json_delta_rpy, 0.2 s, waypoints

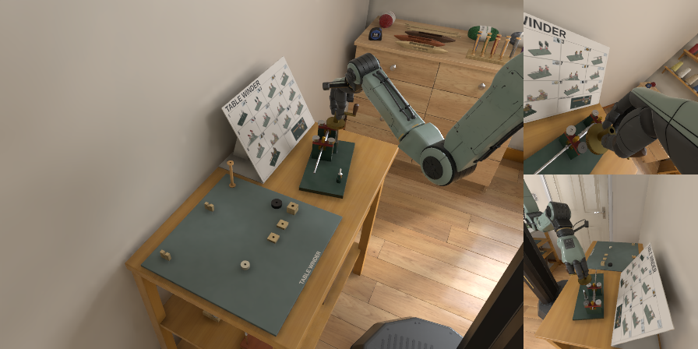R 499 -420 212, 2 -3 -100, 39 -92 4, 7, tips 19 42 148, 30 69 149, 8 67 149, -14 52 67. Base. Camera 332 761 976, 26 -70 -66, -94 -34 -2

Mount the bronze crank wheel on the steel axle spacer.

{"arm": {"position": {"x": -2.2, "y": -33.5, "z": -11.4}, "rotation": {"roll": -0.3, "pitch": 0.4, "yaw": -5.0}, "grip": 0.00, "thumb": {"thumb_x": -0.3, "thumb_y": 19.0, "thumb_z": -7.0}, "index": {"index_x": -1.0, "index_y": -9.0, "index_z": -3.0}, "middle": {"middle_x": -0.4, "middle_y": -9.7, "middle_z": -4.3}, "ring": {"ring_x": 0.0, "ring_y": 0.1, "ring_z": 0.0}}, "base": {"forward": 0.1, "left": 0.0, "turn_left": 0.0}}
